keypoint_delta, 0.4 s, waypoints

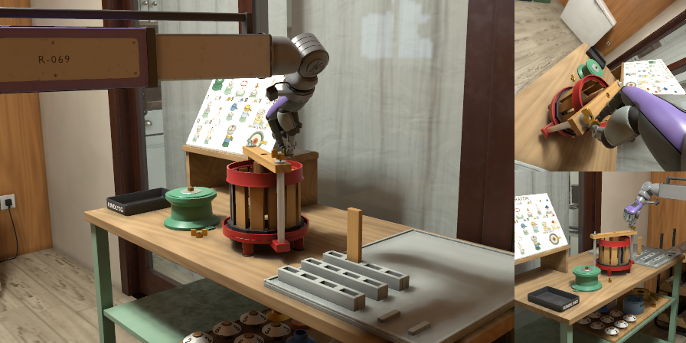R 60 204 1249, 18 98 11, -53 0 85, 0, tips 15 38 122, 17 58 121, 6 36 87, -8 31 78, -18 33 70. Base. Camera 456, 0 20 98, 100 2 0

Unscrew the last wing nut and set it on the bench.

R500500500t501514494i500495499m500498496r500499496l502499496
